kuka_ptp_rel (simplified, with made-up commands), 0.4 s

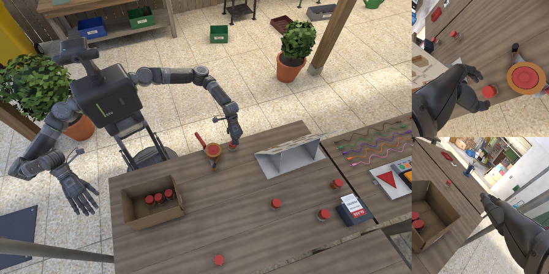R joints 53 61 -30 124 55 -82 39, 469 -268 365, 24 4 -97, 96 13 24, 30, tips 55 104 74, 27 145 96, 5 153 102, -17 142 101, -40 124 85. L joints 47 70 -49 77 80 -64 -6, 465 513 148, -24 3 -97, -96 14 24, 57, tips 15 -11 124, 24 -83 125, 6 -82 125, -10 -41 66, -21 -39 59. Torso joints 378. Base. Camera 1010 50 1281, -48 25 -84, 54 84 -5

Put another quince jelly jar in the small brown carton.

R: GRIP(30.5)
L: PTP_REL {A1 -0.19, A2 -0.08, A3 0.29, A4 -2.00, A5 0.76, A6 0.28, A7 -1.93}
L: GRIP(57.2)
